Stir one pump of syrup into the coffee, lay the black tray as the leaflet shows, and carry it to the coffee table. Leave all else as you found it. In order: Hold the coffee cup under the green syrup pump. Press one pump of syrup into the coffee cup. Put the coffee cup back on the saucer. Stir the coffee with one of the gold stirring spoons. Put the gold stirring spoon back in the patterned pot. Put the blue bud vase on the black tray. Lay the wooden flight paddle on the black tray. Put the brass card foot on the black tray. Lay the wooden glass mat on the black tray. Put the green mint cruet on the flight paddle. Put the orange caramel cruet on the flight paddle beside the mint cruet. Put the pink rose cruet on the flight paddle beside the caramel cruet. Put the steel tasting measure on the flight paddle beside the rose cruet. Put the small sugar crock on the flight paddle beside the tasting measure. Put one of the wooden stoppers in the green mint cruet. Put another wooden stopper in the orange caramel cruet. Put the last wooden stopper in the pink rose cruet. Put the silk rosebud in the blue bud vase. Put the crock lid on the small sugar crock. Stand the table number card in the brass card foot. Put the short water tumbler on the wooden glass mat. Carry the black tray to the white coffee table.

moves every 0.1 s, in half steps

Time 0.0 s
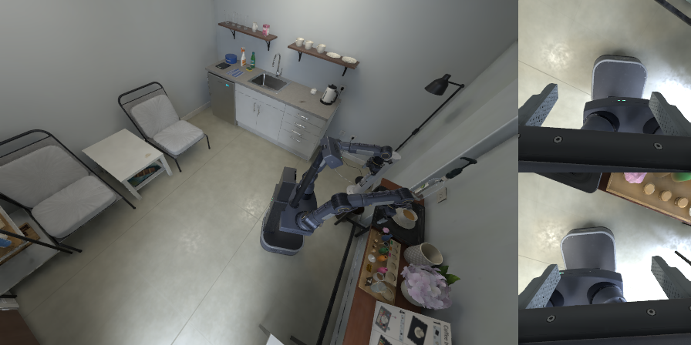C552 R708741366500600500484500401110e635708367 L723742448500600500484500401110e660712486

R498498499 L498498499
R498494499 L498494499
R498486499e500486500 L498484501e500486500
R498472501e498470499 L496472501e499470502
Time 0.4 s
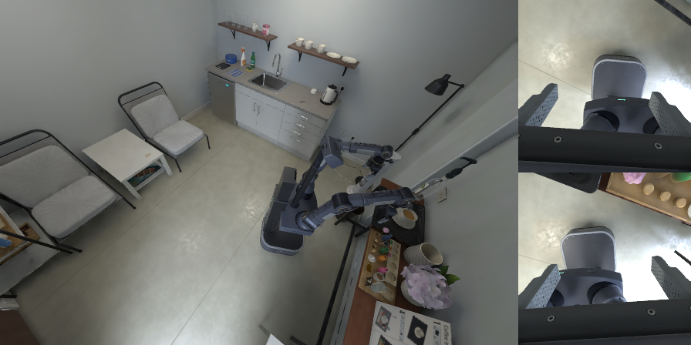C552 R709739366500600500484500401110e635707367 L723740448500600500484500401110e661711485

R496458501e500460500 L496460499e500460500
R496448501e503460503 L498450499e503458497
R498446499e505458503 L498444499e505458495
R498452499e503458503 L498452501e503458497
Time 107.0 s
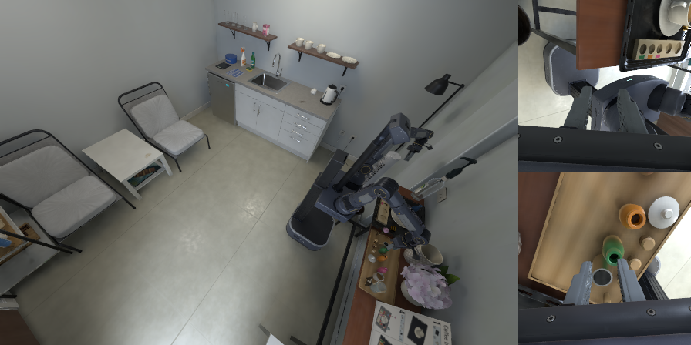C552 R731768321501600499400501503030e681676373 L826740487468582452455443431031e768679500

R473494493
hold
hold
hold
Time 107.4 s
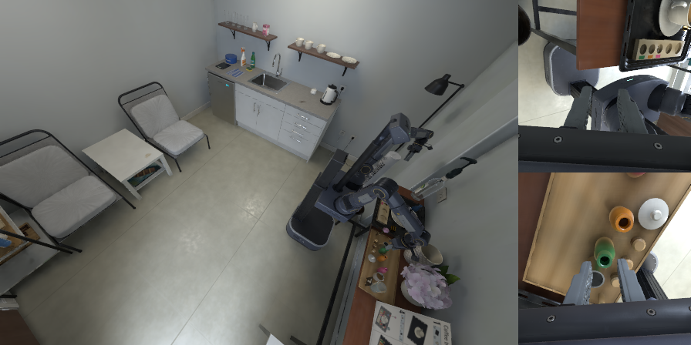C552 R729767321499600500400499505030e680676373 L826740487468582452455443431031e768679500

hold
hold
R498500501
hold
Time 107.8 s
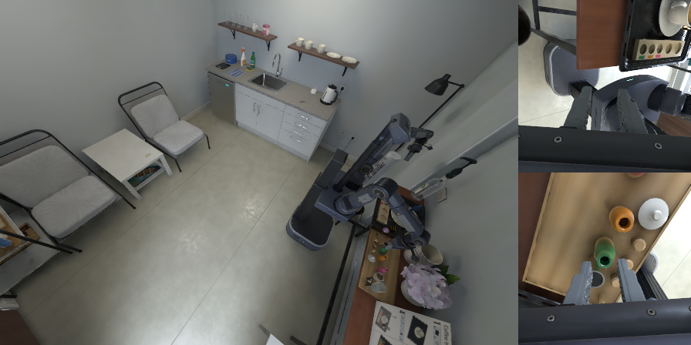C552 R729768321499600500400499505030e680676373 L826740487468582452455443431031e768679500

hold
R498498501
hold
R498508501
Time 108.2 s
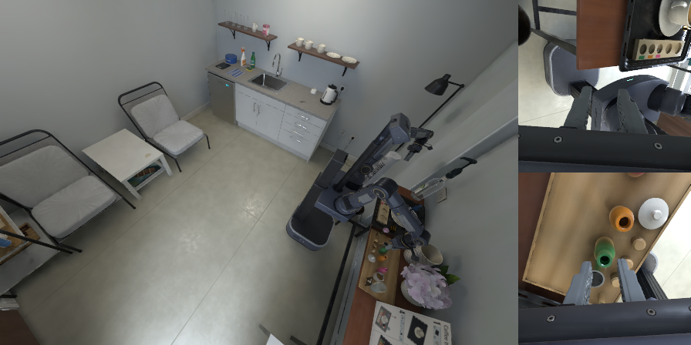C552 R729768321499600500400499505030e680676373 L826740487468582452455443431031e768679500

R498524499501500498500
R498532499
R498534501
R498526501
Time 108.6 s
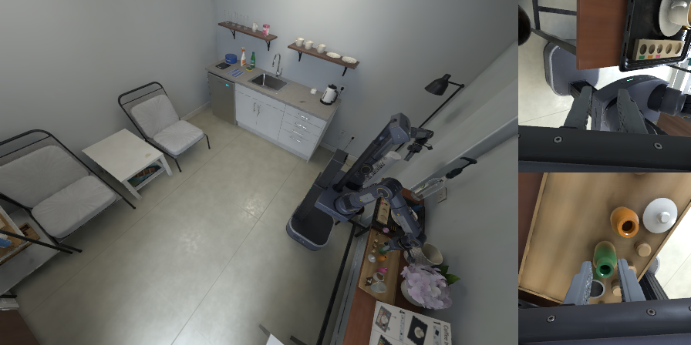C552 R729775321500600500400500505030e685676373 L826740487468582452455443431031e768679500

R498512501
hold
hold
R498498499500502500470
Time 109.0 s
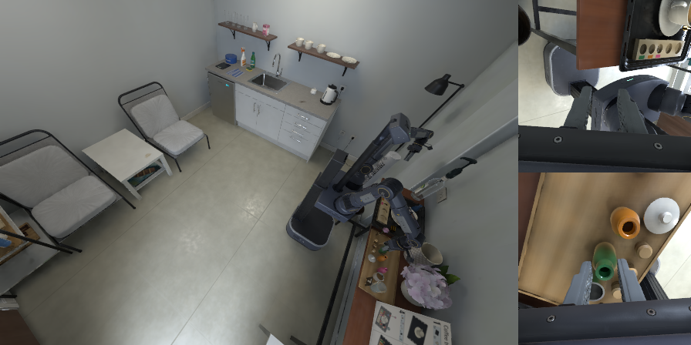C552 R729775321500600500400500505030e686676373 L826740488468582452455443431031e768679500

hold
hold
hold
hold
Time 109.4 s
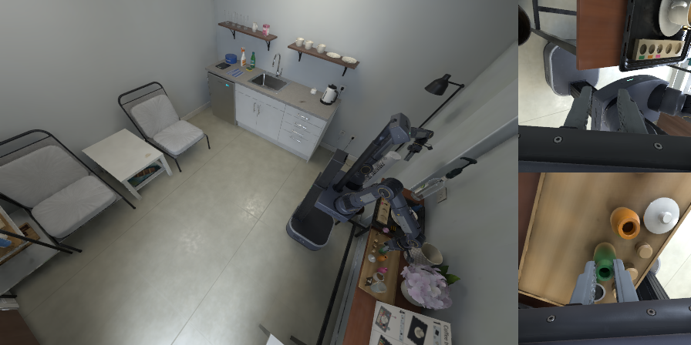C552 R729775321500600500400500505020e687676373 L826740487468582452455443431031e768679500

hold
hold
hold
R498488501
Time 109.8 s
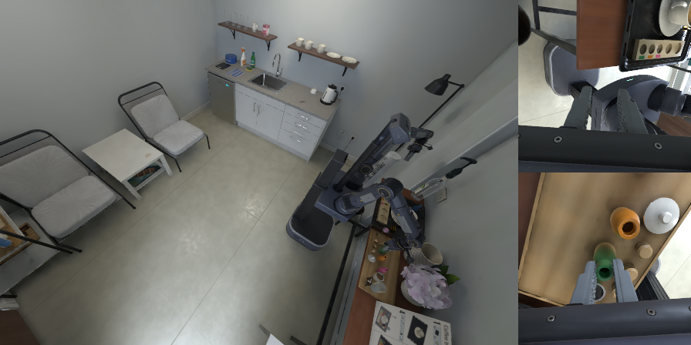C552 R729775321500600500400500505019e687676373 L826740487468582452455443431031e768679500

R498466501
R498442501
R498426501
R500418506
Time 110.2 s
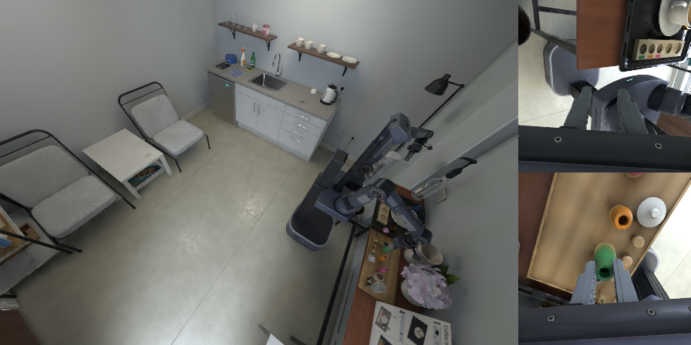C552 R729762321500600500400500506019e677677372 L826740488468582452455443431031e768679500

R506418516500498500500
R519430540
R536452567500496500500
R548466587500496500500
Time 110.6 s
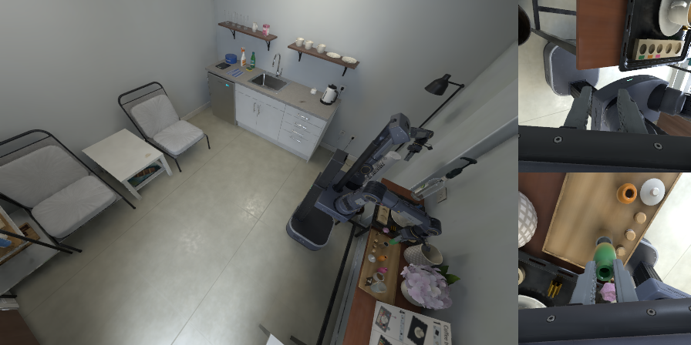C552 R735749331500600499400500503019e667680369 L826740487468582452455443431031e768679500

R552474594500496500500
R552480596502496501500
R552486596502496499500
R551492598501494498500
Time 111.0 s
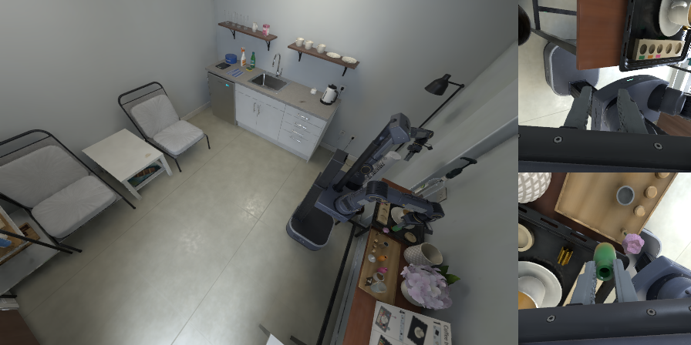C552 R746745351500600500400500500019e670679370 L826740487468582452455443431031e768679500

R553498598500494500500
R552504596502496501500
R552510594502496499500e550484540
R550512594501494498500e552484548
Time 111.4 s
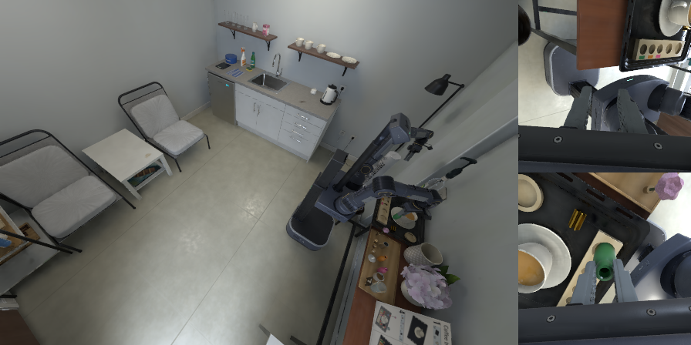C552 R758747372500600500400500497019e680675376 L826740487468582452455443431031e768679500

R550514595501494498500
R550518594501496498500
R551522590501496498500
R551528592500494500500
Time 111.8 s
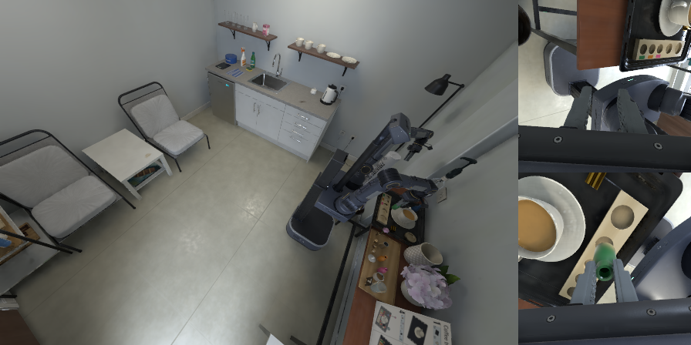C552 R770751392500600499400500493019e692673387 L826740488468582452455443431031e768679500

R549532591502494501500
R549536589502496499500
R546540584501496498500
R546544584501496498500
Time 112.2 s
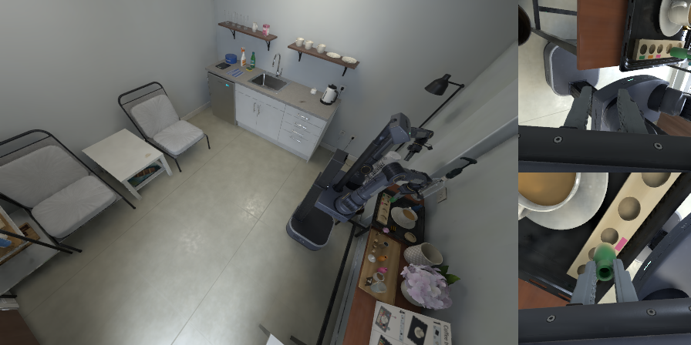C552 R781760411500600499401500489019e706675400 L826740488468582452455443431031e768679500

R545546582
R540540570501498498500
R530530553
R518518534502498499500
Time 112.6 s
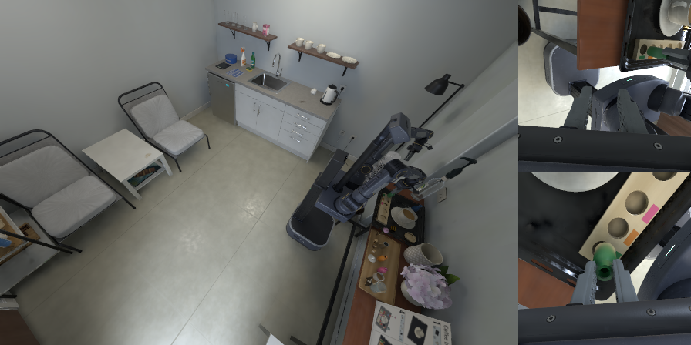C552 R789768426500600499401500488019e717680410 L826740488468582452455443431031e768679500

R507506514
R499500502
hold
hold
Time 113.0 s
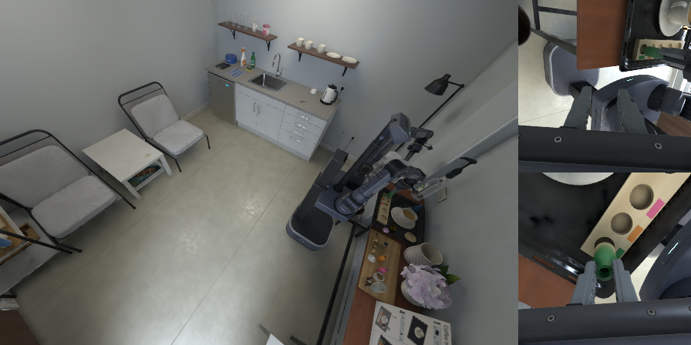C552 R789769427500600501401500488019e718680411 L826740488468582452455443431031e768679500

hold
hold
R497498497
hold
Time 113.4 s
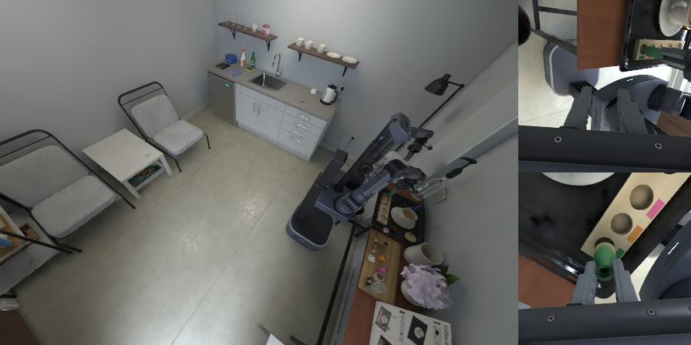C552 R789769426500600500401500488019e718680411 L826740488468582452455443431031e768679500

hold
hold
R499508498
R499520496
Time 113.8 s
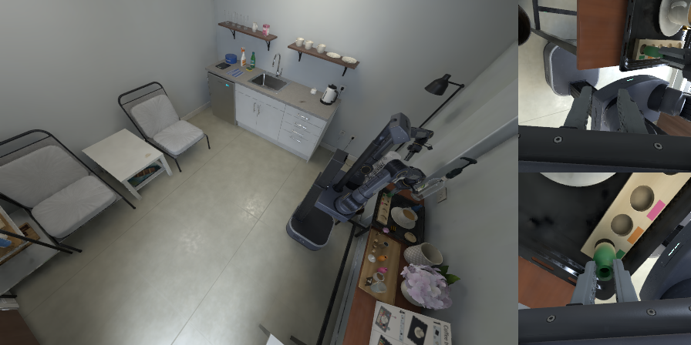C552 R790770426500600500401500488019e718680411 L826740488468582452455443431031e768679500

R497524497
R496520499
R496518499
R496518499e505506512
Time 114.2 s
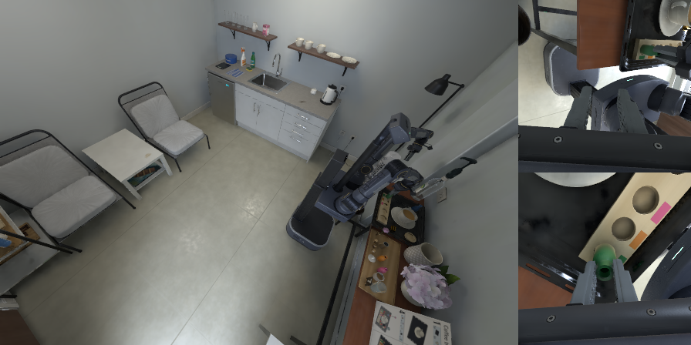C552 R789775426500600501401500488019e720681412 L826740488468582452455443431031e768679500

hold
R498502501
hold
hold
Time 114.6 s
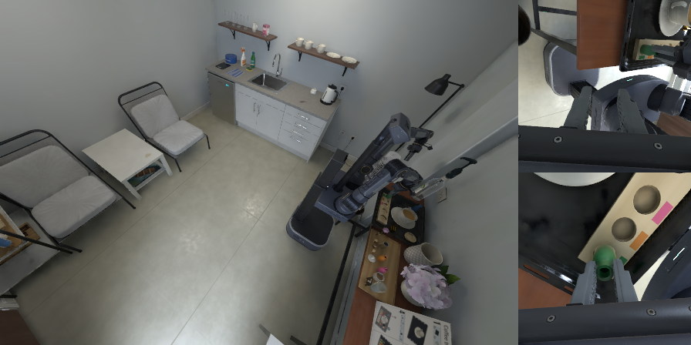C552 R789776426500600500401500488019e720682413 L826740488468582452455443431031e768679500

R498502499500500500510
hold
hold
hold
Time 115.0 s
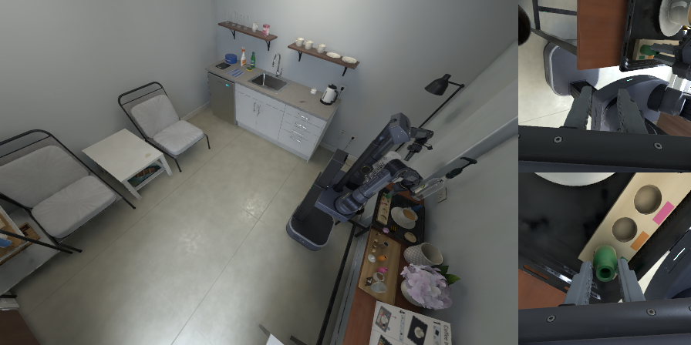C552 R790776426500600500401500488029e721682413 L826740488468582452455443431031e768680500

R496486499
R496466499
R488452484
R472448458500498500500
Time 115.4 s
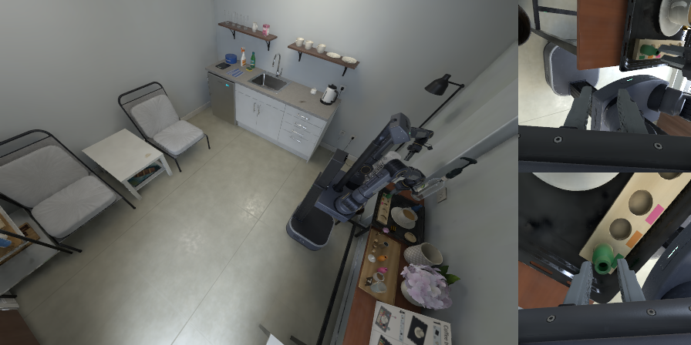C552 R788769424500600500401500488029e718680411 L826740488468582452455443431031e768679500

R457450433500496500500
R451456419
R448462414500496500500
R448464414
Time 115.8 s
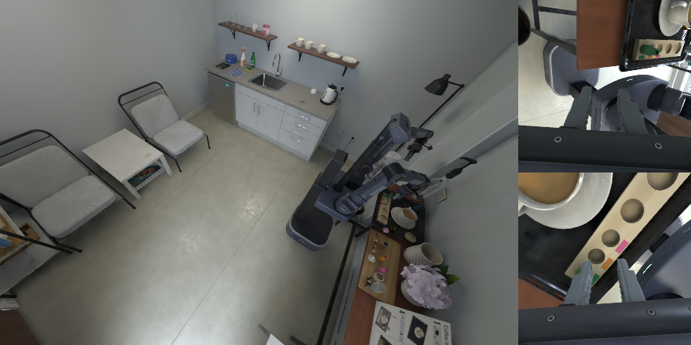C552 R778760407501600501401501485029e706675399 L826740488468582452455443431031e768679500

R448466412500496500500
R445470409
R444476411498496501500
R443482409498496501500
